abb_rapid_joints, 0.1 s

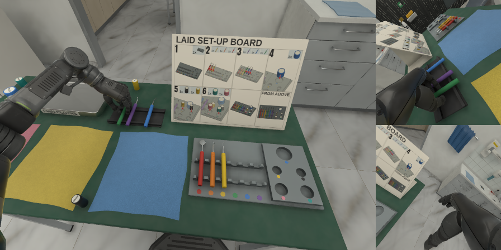R joints 22 101 0 108 95 -69 19, 410 -456 265, 0 0 -100, 100 0 0, 96, tips 15 -12 123, 21 106 124, 4 106 125, -13 107 122, -28 104 102. L joints 66 46 -56 63 104 -87 -80, 527 306 24, 0 0 -100, 1 100 0, 7, tips 15 -31 124, 15 -63 126, 7 -43 74, -10 -40 66, -22 -39 60. Torso joints 282. Base. Head 6 49. Camera 93 7 516, 62 7 -78, 10 -100 -1
T_ROB_R: MoveAbsJ [21.9,101.5,-0.2,108.2,95.1,-69.2,19.2], vmax, fine, tool0;
T_ROB_R: g_MoveTo 96.0;
T_ROB_R: Set_thumb [14.9,-12.0,123.1];
T_ROB_R: Set_index [21.1,105.6,124.2];
T_ROB_R: Set_middle [3.9,106.3,125.3];
T_ROB_R: Set_ring [-12.5,106.7,121.6];
T_ROB_R: Set_little [-28.2,104.4,102.2];
T_ROB_L: MoveAbsJ [65.7,46.1,-56.3,62.6,104.0,-86.6,-80.4], vmax, fine, tool0;
T_ROB_L: g_MoveTo 7.4;
T_ROB_L: Set_thumb [15.5,-31.0,124.0];
T_ROB_L: Set_index [15.3,-63.4,125.7];
T_ROB_L: Set_middle [6.7,-43.4,74.1];
T_ROB_L: Set_ring [-10.0,-40.3,66.2];
T_ROB_L: Set_little [-21.6,-38.7,59.9];
Set_torso [282.4];
Set_base [0.0,0.0,0.0];
Set_head [5.6,48.7];

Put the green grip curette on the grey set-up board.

T_ROB_L: g_MoveTo 2.5;
T_ROB_L: Set_thumb [15.5,-35.0,125.0];
T_ROB_L: Set_index [16.3,-57.4,125.7];
T_ROB_L: Set_middle [6.7,-43.5,74.1];
T_ROB_L: Set_ring [-10.1,-40.4,66.2];
T_ROB_L: Set_little [-21.3,-38.6,59.9];
Set_base [-0.1,0.1,0.0];
Set_head [5.8,48.6];
